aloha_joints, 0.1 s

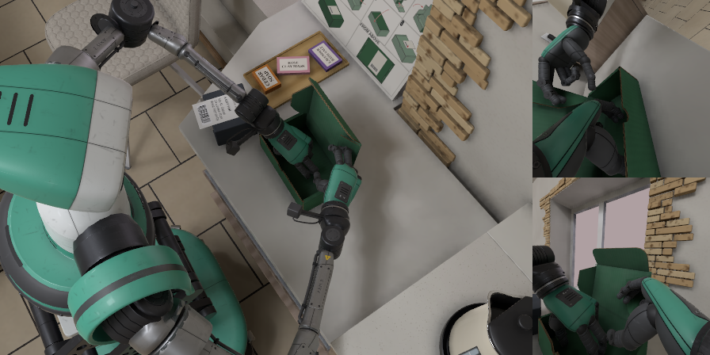R joints 51 53 -65 102 -30 7 123, 544 -42 837, 15 76 -63, 79 28 54, 55, tips 15 11 124, 24 82 126, 6 80 125, -10 40 66, -21 39 60. L joints 86 42 -104 102 62 -31 -1, 508 36 738, 21 5 -98, -34 94 -2, 71, tips 15 -4 124, 24 -89 125, 6 -89 125, -10 -40 66, -21 -39 59. Torso joints 198. Base. Camera 186 -527 2041, 16 39 -90, 88 -48 -5
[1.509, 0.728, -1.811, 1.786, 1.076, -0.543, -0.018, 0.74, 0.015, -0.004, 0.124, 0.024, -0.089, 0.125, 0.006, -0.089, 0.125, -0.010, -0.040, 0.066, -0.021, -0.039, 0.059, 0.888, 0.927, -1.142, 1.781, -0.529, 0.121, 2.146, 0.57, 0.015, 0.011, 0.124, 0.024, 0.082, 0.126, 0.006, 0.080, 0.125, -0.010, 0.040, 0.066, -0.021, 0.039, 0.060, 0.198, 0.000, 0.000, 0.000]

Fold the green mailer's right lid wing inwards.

[1.500, 0.716, -1.825, 1.763, 1.078, -0.546, -0.031, 0.58, 0.015, -0.009, 0.124, 0.024, -0.079, 0.126, 0.006, -0.090, 0.125, -0.010, -0.040, 0.066, -0.021, -0.039, 0.060, 0.904, 0.915, -1.152, 1.766, -0.529, 0.120, 2.149, 0.59, 0.015, 0.011, 0.124, 0.024, 0.082, 0.126, 0.007, 0.083, 0.125, -0.010, 0.040, 0.066, -0.021, 0.039, 0.059, 0.197, 0.000, 0.000, 0.000]
